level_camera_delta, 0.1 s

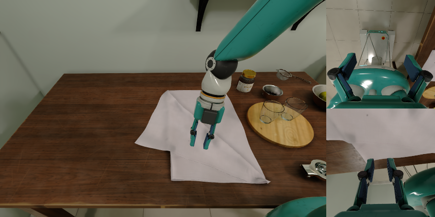R 105 411 282, -13 95 -29, 97 6 -24, 28. L -81 275 -98, 0 100 0, 1 0 100, 96. Camera 506, -1 69 72, 100 1 0

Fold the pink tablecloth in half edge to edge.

R452501514509486501500 L500500500
